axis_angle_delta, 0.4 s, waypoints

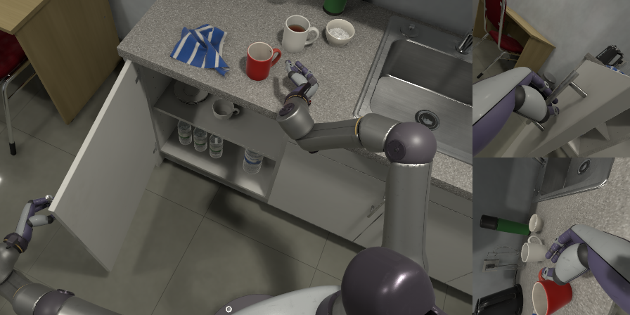R 710 -229 1017, 100 5 -6, 1 -82 -57, 20, tips 16 33 137, 24 69 138, 5 69 138, -14 71 134. L 581 521 739, 19 -93 -32, -98 -21 2, 5, tips 17 -41 137, 23 -62 138, 6 -62 138, -13 -63 134. Camera 8 218 1911, 44 -19 -88, -29 -95 6

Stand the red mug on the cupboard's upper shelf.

right position: 2.1 -1.4 -1.2; rotation: -0.85 0.18 0.49 24.9; gripper: 2.0; thumb: 0.0 0.0 0.0; index: 0.0 -0.1 -0.1; middle: 0.0 0.0 0.0; ring: 0.0 0.0 0.0
left position: 0.0 0.0 0.0; gripper: 0.5; thumb: 0.0 0.0 0.0; index: 0.0 0.0 -0.1; middle: 0.0 0.0 -0.1; ring: 0.0 -0.1 0.1
